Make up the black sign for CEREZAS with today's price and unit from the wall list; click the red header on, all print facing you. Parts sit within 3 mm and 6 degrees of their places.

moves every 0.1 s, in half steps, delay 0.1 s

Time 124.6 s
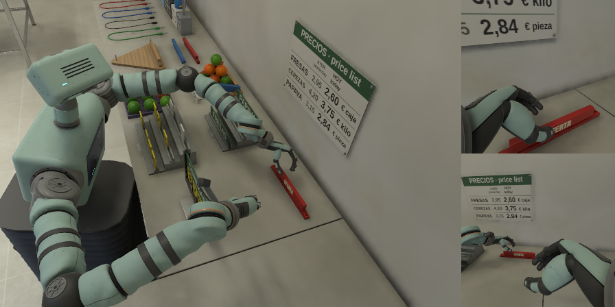C544 R510672380491571570599500513024t513521604i518557605m503557606e427660313 L555712446524577441407501463033t513484604i518438605m503438605e464665509

hold
hold
hold
L502510489t500495500i500504500m501504500
L508524477
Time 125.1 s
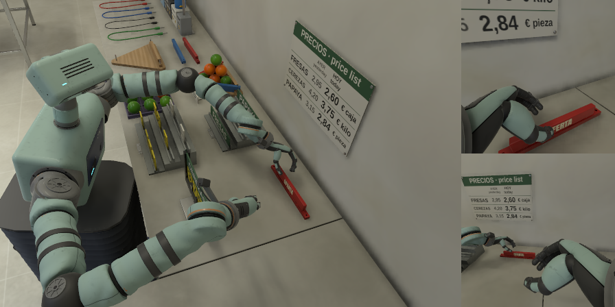C544 R510672380491571570599500513024t513521604i518557605m503557606e427660313 L555713446523577441407500463033t513484604i518438605m503438605e464665509

L511532472i500504500m500504500
L508534472t500496500i500504500m500504500
L504528479t500497500i500504500m500504500
L501520487t500497500i500504500m500504500
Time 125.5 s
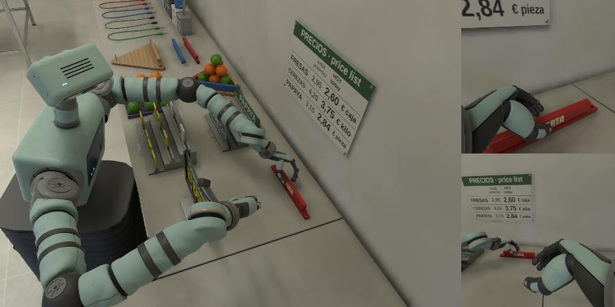C544 R510672380491571570599500513024t513521604i518557605m503557606e427660313 L557720440523577441407500463024t513479604i518442605m503442605e466671501

L499512494t500496500i500504500m500504500
L497504501i500504500m500504500
L497500501t500496500i500504500m500504500
Lt500496500i500504500m500504500
